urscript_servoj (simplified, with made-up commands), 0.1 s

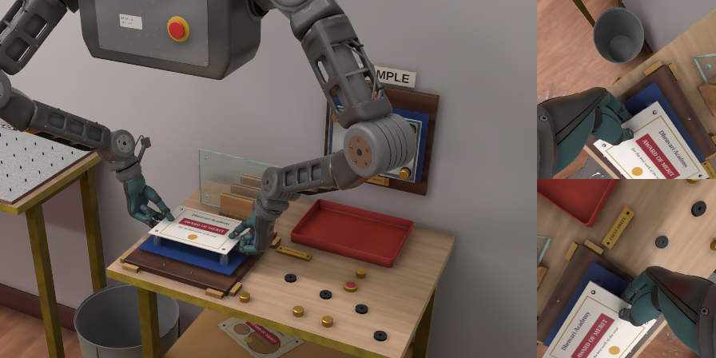R joints -32 44 -47 111 22 -39 138, 81 -87 70, 2 88 -47, -6 -46 -88, 0, tips 16 39 124, 24 53 125, 7 54 126, -10 43 56. L joints -49 25 -20 110 32 -48 101, 88 102 69, -1 -90 -44, 0 -44 90, 0, tips 15 -41 124, 25 -55 126, 6 -55 126, -10 -43 55. Torso joints 611. Base. Camera -1231 -764 1025, 80 36 -47, 42 -91 1
right: servoj([-0.5569, 0.7633, -0.8195, 1.9388, 0.3913, -0.6855, 2.4153])
right: rq_move(255)
right: set_thumb([0.016, 0.039, 0.124])
right: set_index([0.024, 0.053, 0.125])
right: set_middle([0.007, 0.054, 0.126])
right: set_ring([-0.010, 0.043, 0.056])
left: servoj([-0.8474, 0.4285, -0.3430, 1.9264, 0.5614, -0.8340, 1.7561])
left: rq_move(255)
left: set_thumb([0.015, -0.041, 0.124])
left: set_index([0.025, -0.055, 0.126])
left: set_middle([0.006, -0.055, 0.126])
left: set_ring([-0.010, -0.043, 0.055])
set_torso([0.611])
set_base([0.000, 0.000, 0.0000])

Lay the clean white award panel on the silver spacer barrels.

right: servoj([-0.5527, 0.7564, -0.8217, 1.9240, 0.3930, -0.6812, 2.4104])
right: set_thumb([0.017, 0.052, 0.119])
right: set_index([0.023, 0.047, 0.122])
right: set_middle([0.005, 0.045, 0.121])
right: set_ring([-0.010, 0.043, 0.055])
left: servoj([-0.8417, 0.4245, -0.3446, 1.9124, 0.5589, -0.8281, 1.7528])
left: set_thumb([0.017, -0.054, 0.120])
left: set_index([0.022, -0.046, 0.122])
left: set_middle([0.006, -0.046, 0.121])
left: set_ring([-0.010, -0.043, 0.056])
